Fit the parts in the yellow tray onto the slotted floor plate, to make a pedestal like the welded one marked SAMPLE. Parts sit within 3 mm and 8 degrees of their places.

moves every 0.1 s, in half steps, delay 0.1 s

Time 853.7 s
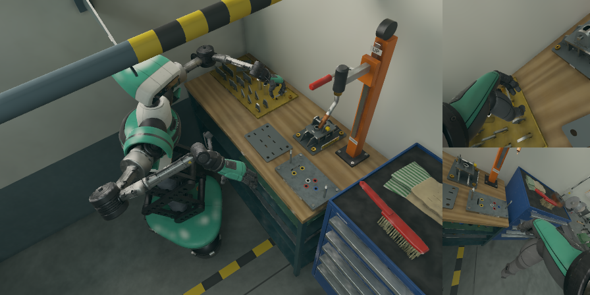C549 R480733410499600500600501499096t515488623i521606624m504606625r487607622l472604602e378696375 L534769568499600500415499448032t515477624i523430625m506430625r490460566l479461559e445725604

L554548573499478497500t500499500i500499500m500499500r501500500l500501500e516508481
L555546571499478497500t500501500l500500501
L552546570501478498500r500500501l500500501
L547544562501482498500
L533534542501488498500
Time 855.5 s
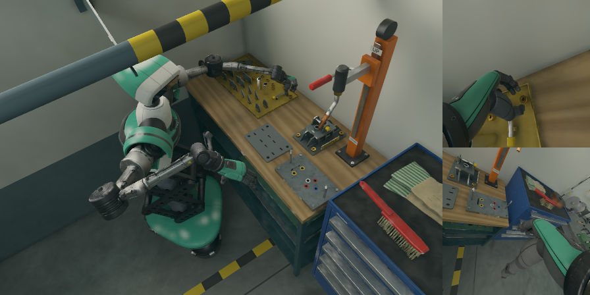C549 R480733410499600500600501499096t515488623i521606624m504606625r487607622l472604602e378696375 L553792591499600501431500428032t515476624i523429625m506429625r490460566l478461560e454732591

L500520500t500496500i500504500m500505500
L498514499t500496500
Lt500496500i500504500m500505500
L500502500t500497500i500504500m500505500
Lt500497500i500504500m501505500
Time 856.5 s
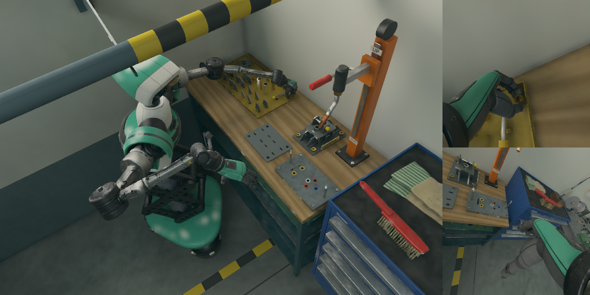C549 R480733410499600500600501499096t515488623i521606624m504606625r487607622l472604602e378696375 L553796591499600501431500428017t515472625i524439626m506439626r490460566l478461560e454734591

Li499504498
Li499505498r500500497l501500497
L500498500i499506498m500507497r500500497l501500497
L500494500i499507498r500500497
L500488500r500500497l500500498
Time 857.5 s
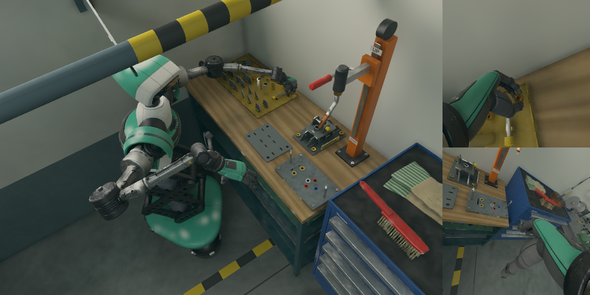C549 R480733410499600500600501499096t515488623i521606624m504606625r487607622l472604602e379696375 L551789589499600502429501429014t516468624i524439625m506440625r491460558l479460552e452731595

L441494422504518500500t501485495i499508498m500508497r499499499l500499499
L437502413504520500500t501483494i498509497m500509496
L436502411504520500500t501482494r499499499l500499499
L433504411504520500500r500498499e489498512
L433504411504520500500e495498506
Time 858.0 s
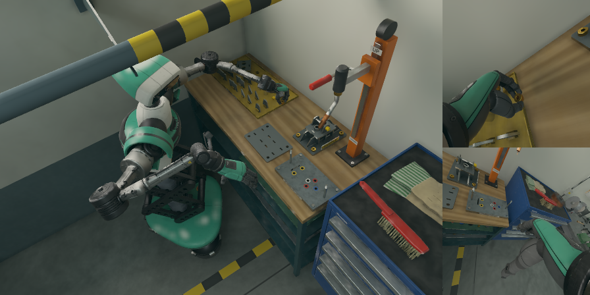C549 R480733410499600500600501499096t515488623i521606624m504606625r487607622l472604602e378696375 L536788567501600507418505442013t516468624i523439625m506440625r490459556l478459551e447730602

L435502412504520500500e500502500
L436504411504522500500e505504494
L439502414504520500500e508504488
L443504423504518502500e513504484
L461512448502512501500
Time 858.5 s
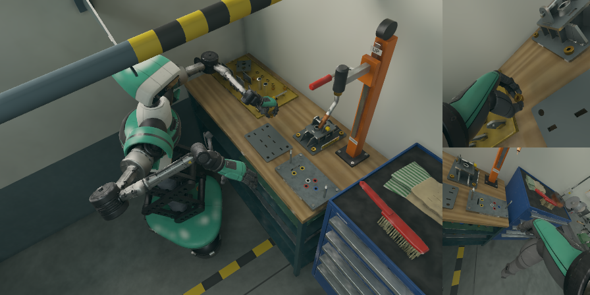C549 R480733410499600500600501499096t515488623i521606624m504606625r487607622l472604602e378696375 L519788544504599511409508459013t516468624i523439625m506440625r490457556l478459551e448731600

L483522476t500488497i499506498m500507498
L495518493
hold
L498502499t500487496m500506497
hold
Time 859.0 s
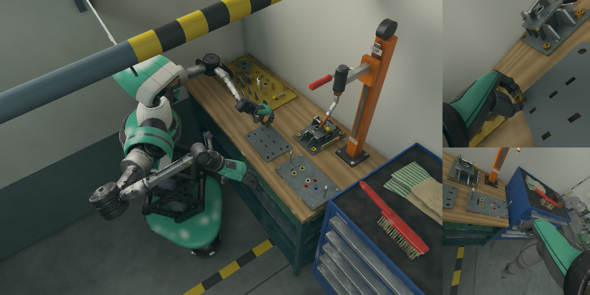C549 R480733410499600500600501499096t515488623i521606624m504606625r487607622l472604602e379697375 L515792539504599511408508462014t515469624i523439625m506440626r490457556l478459551e449733599

hold
hold
hold
L501500498503500499500
L501502494507500499500
L500506491507500499500
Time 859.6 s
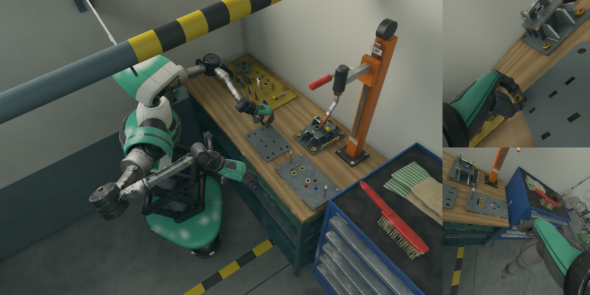C549 R480733410499600500600501499096t515488623i521606624m504606625r487607622l472604602e378697375 L515792539505599512408509462014t515469624i523439625m506440625r490457556l478459551e450733597

L500508496
L500508500
L499506502
L498504499
L499502497
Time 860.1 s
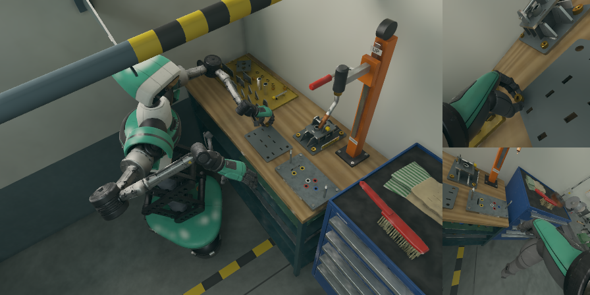C549 R480733410499600500600501499096t515488623i521606624m504606625r487607622l472604602e378697375 L515794538505599515408510463014t515469624i523439625m506440625r490457556l478459551e450734596

L498502495
hold
L499502497496500503500i499507498m500508497
L499504502488500505500t501485495i499508497
L500506504486502506500t501483494i499509497m500510496
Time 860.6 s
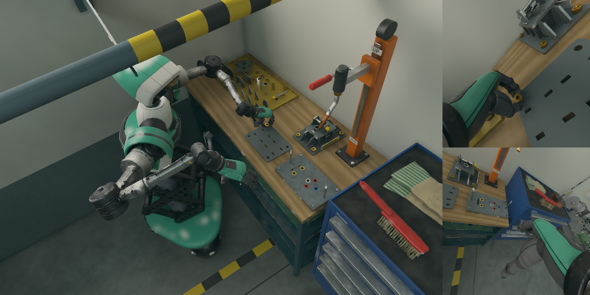C549 R480733410499600500600501500096t515488623i521606624m504606625r487607622l472604602e379697375 L515795538504599513408508462014t515468624i523439625m506440625r490457556l478459551e450735597

L500506504486502506500t501482494
L501506503488500505500
L500506500i498509497
L500506500
hold
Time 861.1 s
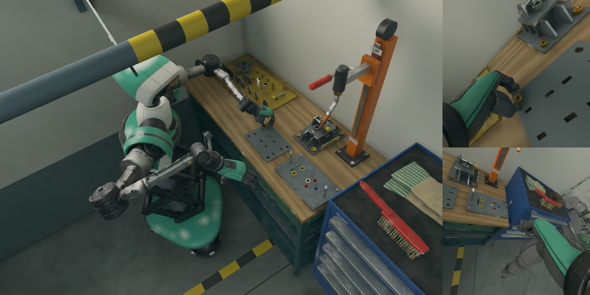C549 R480733410499600500600501499096t515488623i521606624m504606625r487607622l472604602e378697375 L515796538500600504407501462014t515468624i523439625m507439625r490457556l478459551e448735599

hold
L498506499
Lt503483494
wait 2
L500500500
hold
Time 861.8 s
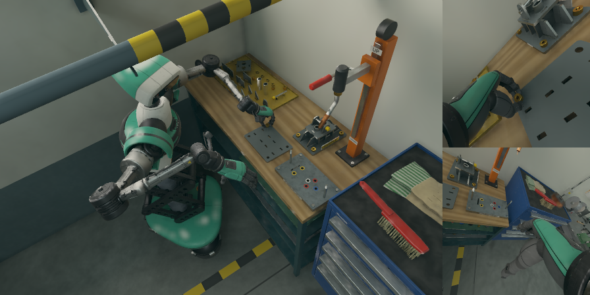C549 R480733410499600500600501499096t515488623i521606624m504606625r487607622l472604602e379697375 L515796539500600504407501462014t515468624i523439625m507439625r490457556l478459551e448735599

hold
hold
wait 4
Lt501488496i499507498m499507497
Lt500496499i500502499m500502499
Lt500501500i500499500m500499500
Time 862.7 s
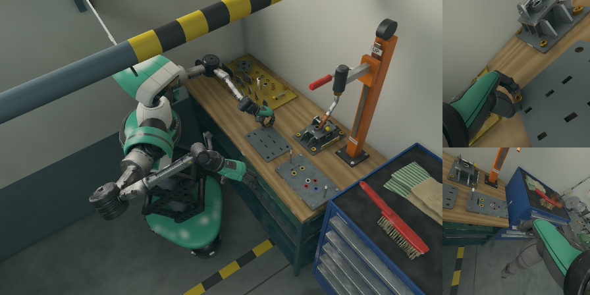C549 R480733410499600500600501499096t515488623i521606624m504606625r487607622l472604602e378697375 L515796539500600504407501462014t515468624i523438625m506440625r490457556l478459551e448735599

Lt500501500i500499500m500499500
Lt500502500i500498500m500498500
Lt500503500i500498500m500498500
Lt500504500i500496500m500497500
Lt500505500
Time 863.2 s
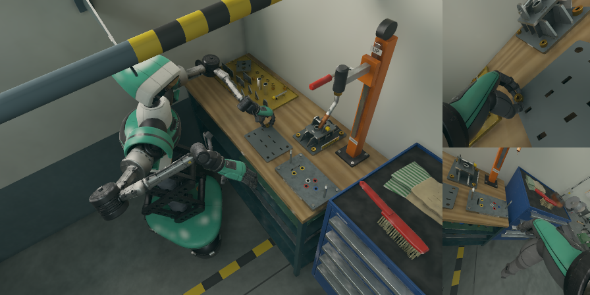C549 R480733410499600500600501499096t515488623i521606624m504606625r487607622l472604602e378697375 L515796538500600504407501462020t515470624i524435625m506436626r490457556l478459551e448735599

Li500498500
Lt501503500
L499494502
L499476502
L503458508500502500500t500502501i500497500m500495500r500501502l500501501
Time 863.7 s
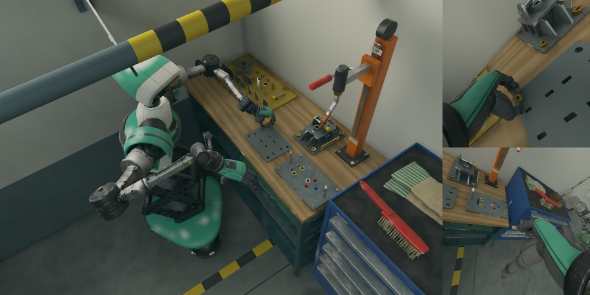C549 R480733410499600500600501499096t515488623i521606624m504606625r487607622l472604602e378697375 L515795539500600504407501462026t516475624i524433625m506434626r490457556l478459551e448734600

L508454540500508500500r500501504l500501503
L516456574498514499500t499501500r500503505l501502506
L519464593497516501500t499500500r500501506
L522474601497518501500e444476552
L524476602498520499500r500499503l500500502e445476546
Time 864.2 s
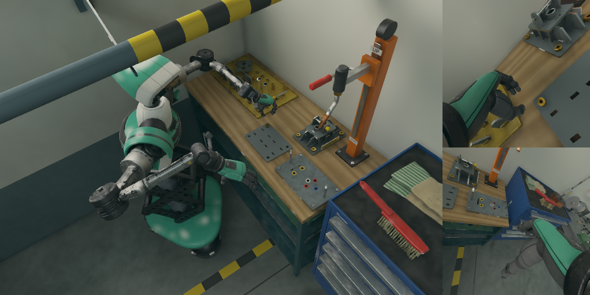C549 R480733410499600500600501499096t515488623i521606624m504606625r487607622l472604602e378697375 L519784555500600503404501472032t515477624i524430625m506429626r490460562l479461556e437728612

L522476601500520500500r500500502l500500502
L522476601500518500500r500500502
L522478601498518499500l500500502
L522478601497518501500
L522478601497518501500
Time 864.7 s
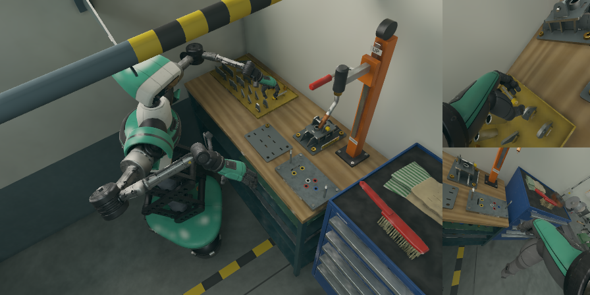C549 R480733410499600500600501499096t515488623i521606624m504606625r487607622l472604602e378697375 L525778582500600501401500490032t515477624i524430625m506429626r490459565l478461559e425725619

L522478601498518499500
L520480600500518500500
L521488599500518500500
L518508591500518500500e512498495
L512544560501512498500
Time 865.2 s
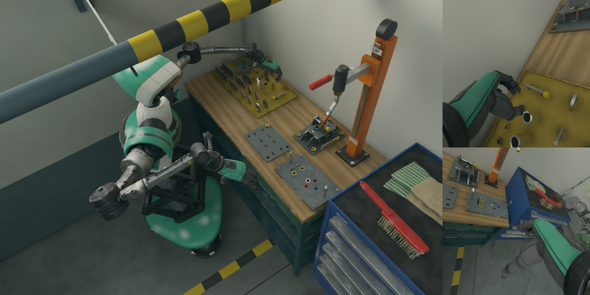C549 R480733410499600500600501499096t515488623i521606624m504606625r487607622l472604602e378697375 L531774609499600499400499507032t515477624i524430625m506429626r490459566l478461560e424725620

L506568528501506498500
L500562509
L499538502
L500520500
L501510498
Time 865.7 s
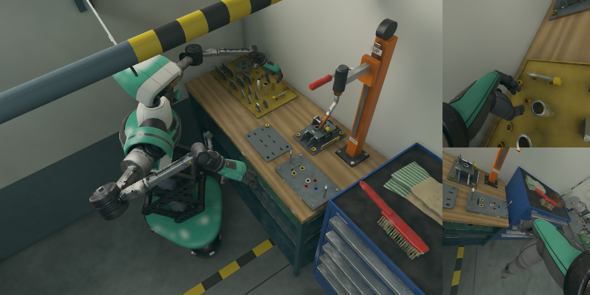C549 R480733410499600500600501499096t515488623i521606624m504606625r487607622l472604602e378697375 L532787615499600499401500511032t515477624i524430625m506429626r490459566l478461560e425728619

hold
hold
hold
hold
hold
L496514498
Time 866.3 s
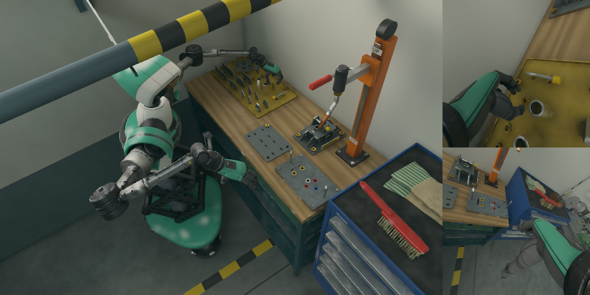C549 R480733410499600500600501499096t515488623i521606624m504606625r487607622l472604602e379697375 L532788615500600499401500511032t515477624i524430625m506429626r490459566l478461560e426728619

L493526496503500499500
L495528497
L496522498t500497500i500502500m500504499
L499518497t500495500i500505500m500506499
L501512498
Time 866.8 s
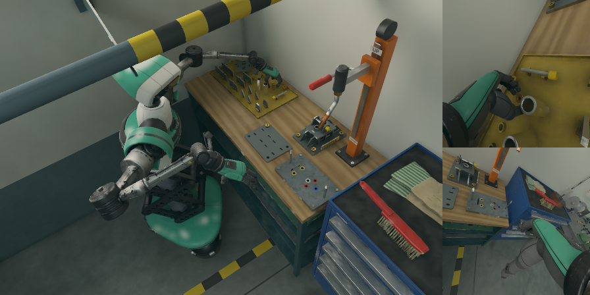C549 R480733410499600500600501499096t515488623i521606624m504606625r487607622l472604602e379697375 L531795614500600501401500511027t515474624i524432625m506433625r490459566l478461560e425730619

L500506500t500496500i500505500m500505500
Lt500496500i500505500m500504500
Lt500496500i500505500m500504500
Lt500496500i500505500m500505500
Lt500499500i500501500m500501500
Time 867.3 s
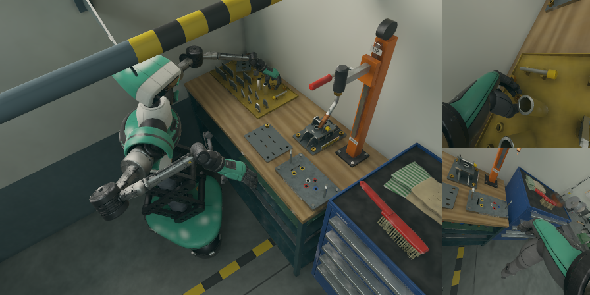C549 R480733410499600500600501499096t515488623i521606624m504606625r487607622l472604602e379697375 L531795614500600501401500511016t515470625i524439626m506439626r490459566l478461560e425730619

Lt501492498i499503499m500503499r500500499l501500499
Lt502484495i499506498m499506497r500500497l501500497
Lt502479493i499509497m499509496
Lr500500497l501500497
Li498511496m500510495r500500497l501500497
hold
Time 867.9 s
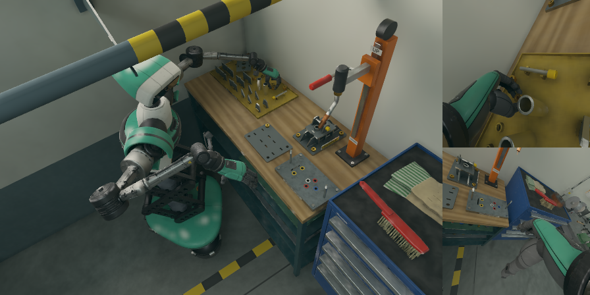C549 R480733410499600500600501499096t515488623i521606624m504606625r487607622l472604602e379697375 L531795614500600501401500511013t515467624i524439626m506439625r490459562l479461556e425730619

L500496500m500510496r500500497l500500498
L500490500
L500478500t501480493r500499497l500500498
L500468500
L500450500
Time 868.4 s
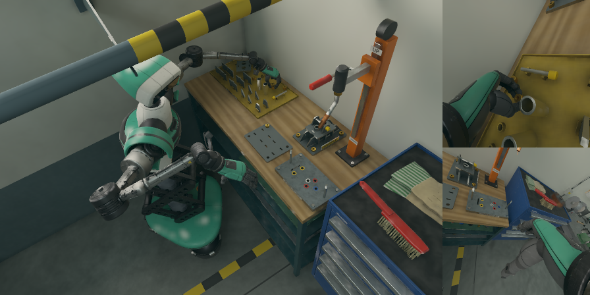C549 R480733410499600500600501499096t515488623i521606624m504606625r487607622l472604602e379697375 L531792615500600501401500511013t515468624i524440625m506439625r491459558l479461553e425729619

L500432496r499499499l500499499
L500420482
L501422462e499474502
L504450432501500498500r500499499l500499499
L505484408
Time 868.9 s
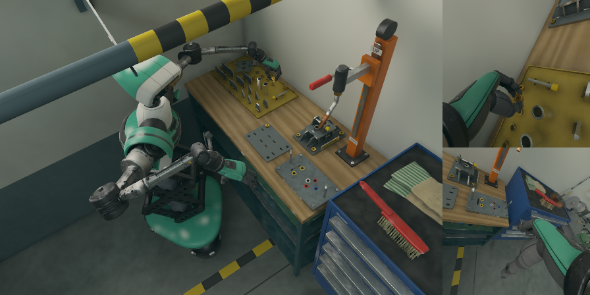C549 R480733410499600500600501499096t515488623i521606624m504606625r487607622l472604602e379697375 L531774609501600501401501511013t515468624i524440625m506439625r490458557l479460552e424724620

L504506396501502498500
L504510396501502498500
L505512395501502498500
L504512396501500498500
L504512396502500496500e537500476
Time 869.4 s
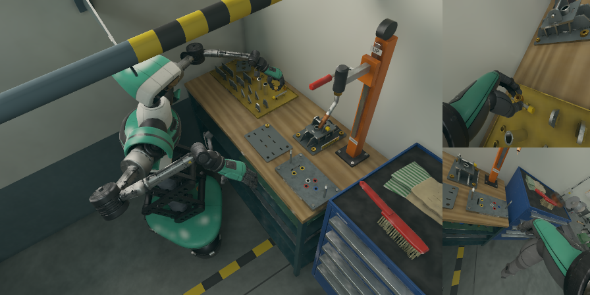C549 R480733410499600500600501499096t515488623i521606624m504606625r487607622l472604602e379697375 L533776581502600502401502512013t515468624i524440625m506439625r490457556l478459551e431726616

L504512396
L504510396501502498500
L504512396503502499500
L504510396504500497500t503481493l500499500
L504512396502500496500e548506451
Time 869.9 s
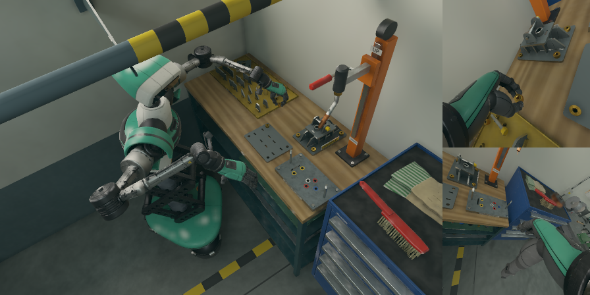C549 R480733410499600500600501499096t515488623i521606624m504606625r487607622l472604602e379697375 L534779553504600504401504513013t515468624i524440625m506439625r490457556l478459551e443728606

L504512396502502496500e548504446
L504510396e546508441
L503512398501500498500e545510435
L503512398502500496500e542508432
L504512396e539510425
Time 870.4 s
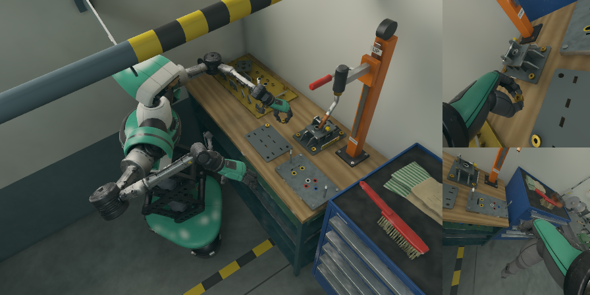C549 R480733410499600500600501499096t515488623i521606624m504606625r487607622l472604602e379697375 L536783525507600506401506513013t515468624i524440625m506439625r490457556l478458551e456730589

L503512398502502496500e534510421
L503518407e528510424
L502526422
L501530455501500498500
L499528484
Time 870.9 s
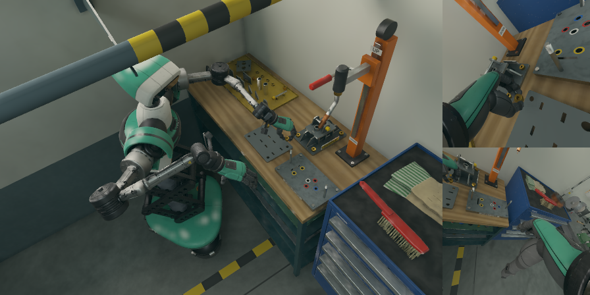C549 R480733410499600500600501499096t515488623i521606624m504606625r487607622l472604602e379697375 L537788501508599508401507514013t516468624i524440625m506439625r490457556l478458551e462733571

L500520500
L499510502
hold
hold
hold
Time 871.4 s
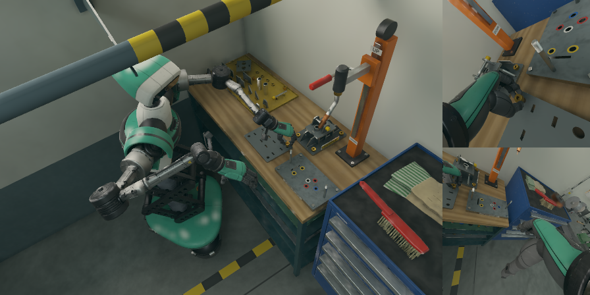C549 R480733410499600500600501499096t515488623i521606624m504606625r487607622l472604602e378697375 L537792500509599508401508514013t516468624i524440625m506439625r490457556l478458551e462735571

hold
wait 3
L497502501500500496500
L497504501499500493500
L497506501
L499506502
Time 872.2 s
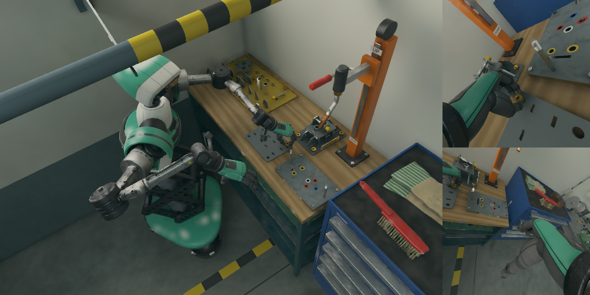C549 R480733410499600500600501499096t515488623i521606624m504606625r487607622l472604602e378697375 L537793500512599507402511514013t516468624i524440625m506439625r490457556l478458551e461735572

L498506499
L498506499
L496504498
L496502498
L496500498t501481493
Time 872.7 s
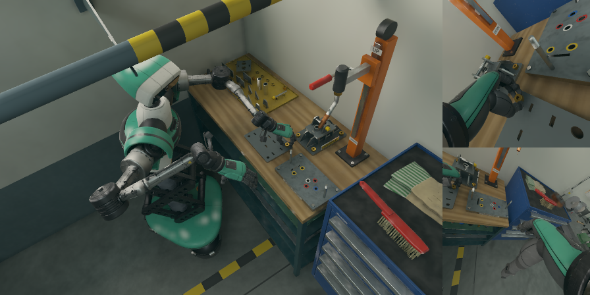C549 R480733410499600500600501499096t515488623i521606624m504606625r487607622l472604602e379697375 L536794500512599507402511514013t516468624i524440625m506439625r490457556l478458551e461736572

L496502498
L500504500495500506500
L503506504489500512500
L503506504489500512500
L503504504492500512500
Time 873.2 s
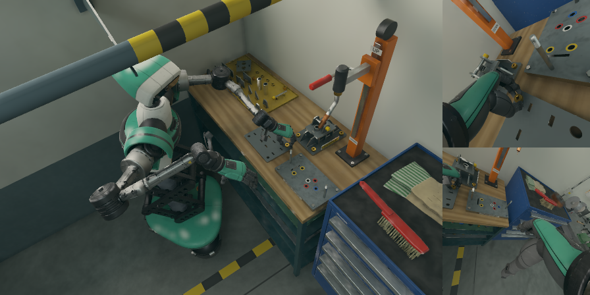C549 R480733410499600500600501499096t515488623i521606624m504606625r487607622l472604602e379697375 L537795500507600503401506514013t515467624i524440625m506439625r490457556l478458551e461737572

L502504501
L500504500
hold
hold
Lt502486496i498508497m500508496
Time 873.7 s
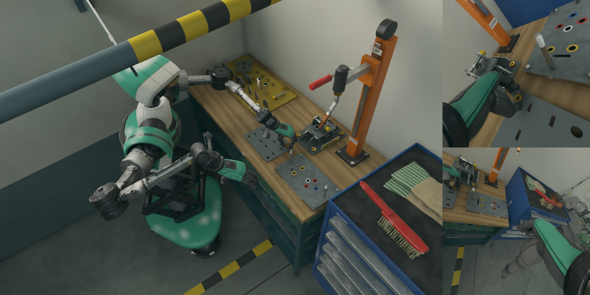C549 R480733410499600500600501499096t515488623i521606624m504606625r487607622l472604602e378697375 L537796500503600500401503514013t514467624i524440625m506439625r490457556l478458551e461737572

Lt501495499i499503499m500503499
Lt500501500i500499500m500499500
Lt500501500i500499500
L499504502t500502500i500499500m500499500
Lt500503500i500498500m500498500
Lt500506500i500495499m500496499r500501501l500501501
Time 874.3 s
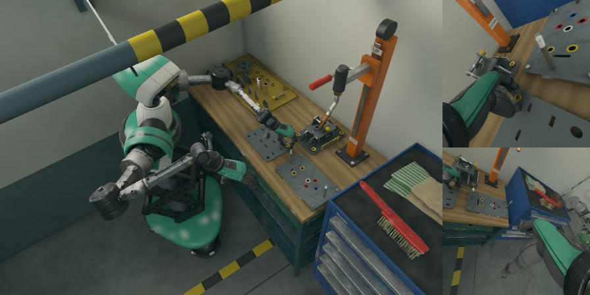C549 R480733410499600500600501499096t515488623i521606624m504606625r487607622l472604602e378697375 L537796500503600500401503514017t514468624i524437626m506436626r490457556l478458551e461737572

Lt501507500m500496499r500503503l500500503
Lt501508501i500497500r500502506l500501504
Lt501508501m500499500l501503504
L499498502t501507502r500500503l501502505
L500476504i500501500m500501500r500500502
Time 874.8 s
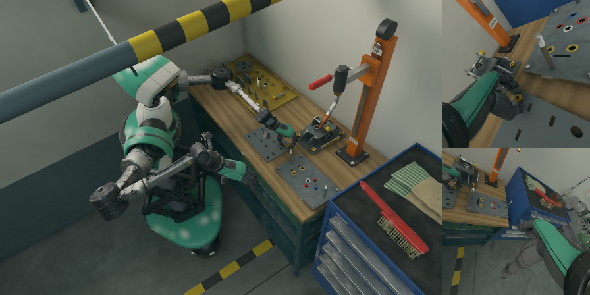C549 R480733410499600500600501499096t515488623i521606624m504606625r487607622l472604602e379697375 L537796500503600500401503514027t515474623i524432625m506432625r490460562l478461556e461737572

L502454514500498500500t500506501i500499500m500499500r500500502e502474514
L506456548500490500500t500499500r500500502l500500502e493476535
L510472586499482502500r500500502e486484553
L512486608499478502500t500496499r500500502e479490561
L512494612499478502500e476492560
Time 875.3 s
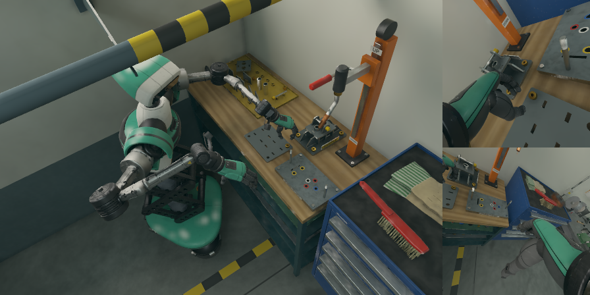C549 R480733410499600500600501500096t515488623i521606624m504606625r487607622l472604602e379697375 L538788513502600500400502504032t516478625i524431625m506431625r490460565l478461560e458733583

L512496612499478502500l501500500e474494554
L512496612500476500500e472496549
L511498609502476501500e473496544
L511498609501476503500e475492539
L512498612499476502500
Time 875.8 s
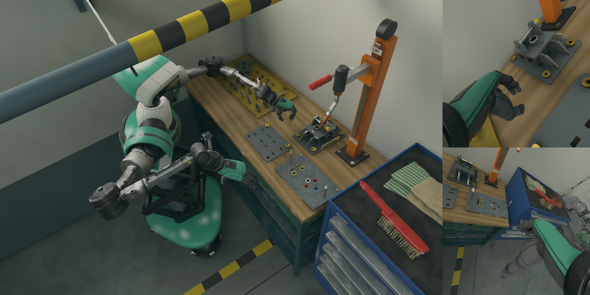C549 R480733410499600500600501499096t515488623i521606624m504606625r487607622l472604602e378697375 L541787544502600500402502482029t516475624i524431625m506431625r490460566l479461560e451731596

L512496612500478500500
L510498611502478501500
L510496611501476503500
L512496612499476502500e483492520
L512496612500476500500e486490518
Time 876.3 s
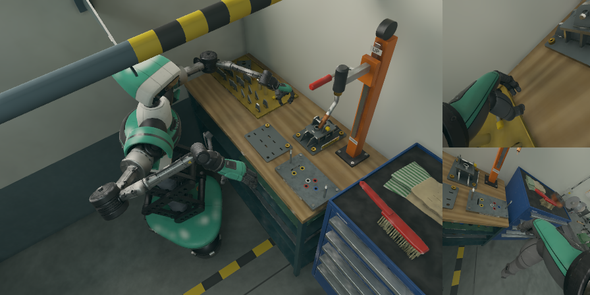C549 R480733410499600500600501499096t515488623i521606624m504606625r487607622l472604602e378697375 L544786574500600500408500461029t516475624i524431625m506431625r490460566l479461560e445730604

L512496612500476500500e489494512
L510498611502478501500e495498506
L511496605502478501500e497496501
L509498595500480500500
L506504566500486500500
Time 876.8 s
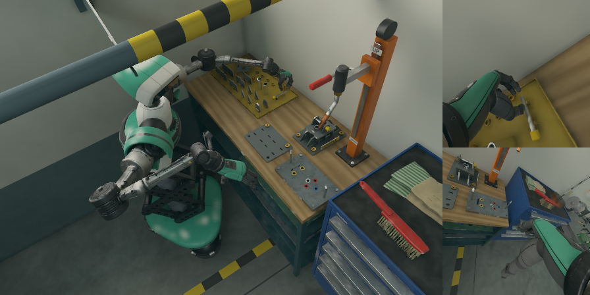C549 R480733410499600500600501499096t515488623i521606624m504606625r487607622l472604602e378697375 L547786604499600500418499442029t516475624i524431625m506431625r490460566l479461560e444729605

L503510538502492501500
L501510516
L501504507501498498500
hold
hold
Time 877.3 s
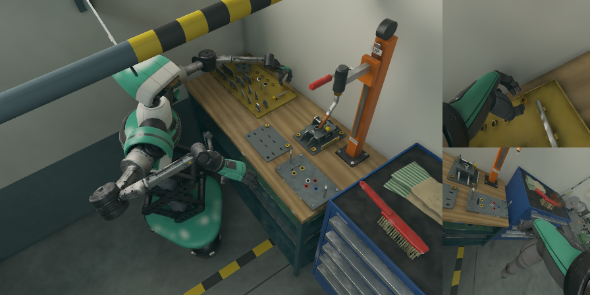C549 R480733410499600500600501499096t515488623i521606624m504606625r487607622l472604602e378697375 L548787612499600500422499438029t516475624i524431625m506431625r490460566l479461560e444730605

L500500500
hold
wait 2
L499514502502500501500
L498528504
L499530502
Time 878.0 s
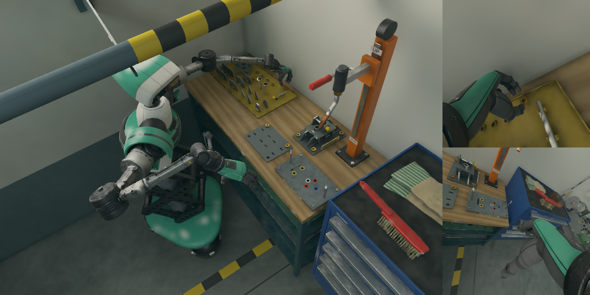C549 R480733410499600500600501499096t515488623i521606624m504606625r487607622l472604602e378697375 L548790612499600500422500438029t516475624i524431625m506431625r490460566l479461560e444731604

L500524500
L500518500
L500512500
L500506500
hold
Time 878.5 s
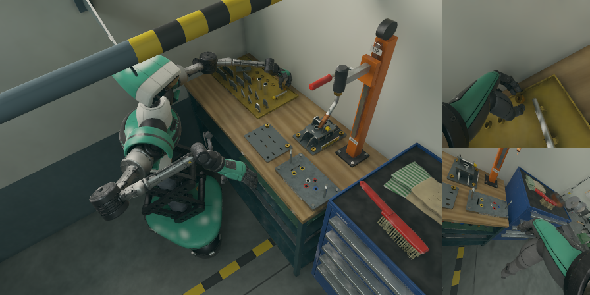C549 R480733410499600500600501499096t515488623i521606624m504606625r487607622l472604602e378697375 L548795612499600500422500438029t516475624i524431625m506431625r490460566l479461560e445733603

hold
Lt499499500i500503500m500502500
Lt499497500i500505500m500504500
Li500505500m500504500
Lt500497501i499500500m500504501
Lt500497500m500504500
